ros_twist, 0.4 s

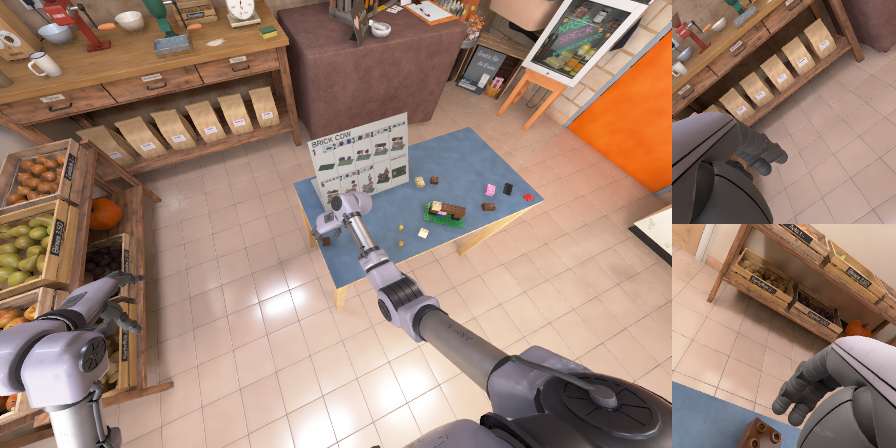R 566 -136 49, 0 0 -100, 27 96 0, 42, tips 15 19 124, 23 75 126, 5 75 125, -11 40 66, -27 37 59. L 471 365 308, 0 0 -100, -100 0 0, 96, tips 15 12 123, 26 -105 124, 5 -106 125, -16 -106 122, -40 -102 103. Base. Head -23 62. Camera 219 -25 842, 43 -18 -88, -39 -92 0

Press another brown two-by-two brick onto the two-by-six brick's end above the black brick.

right_twist: {linear: {x: 0.002, y: 0.013, z: 0.000}, angular: {x: 0.00, y: 0.00, z: 0.01}}
right_gripper: {position: 0.042}
right_thumb: {thumb_x: 0.000, thumb_y: 0.000, thumb_z: 0.000}
right_index: {index_x: 0.000, index_y: 0.000, index_z: 0.000}
right_middle: {middle_x: 0.000, middle_y: 0.000, middle_z: 0.000}
right_ring: {ring_x: 0.000, ring_y: 0.000, ring_z: 0.000}
right_little: {little_x: 0.000, little_y: 0.000, little_z: 0.000}
left_twist: {linear: {x: 0.000, y: 0.000, z: 0.000}, angular: {x: 0.00, y: 0.00, z: 0.00}}
left_gripper: {position: 0.096}
left_thumb: {thumb_x: 0.000, thumb_y: 0.000, thumb_z: 0.000}
left_index: {index_x: 0.000, index_y: 0.000, index_z: 0.000}
left_middle: {middle_x: 0.000, middle_y: 0.000, middle_z: 0.000}
left_ring: {ring_x: 0.000, ring_y: 0.000, ring_z: 0.000}
left_little: {little_x: 0.000, little_y: 0.000, little_z: 0.000}
cmd_vel: {linear: {x: 0.000, y: 0.000}, angular: {z: 0.000}}
head: {pan: 0.00, tilt: 0.00}
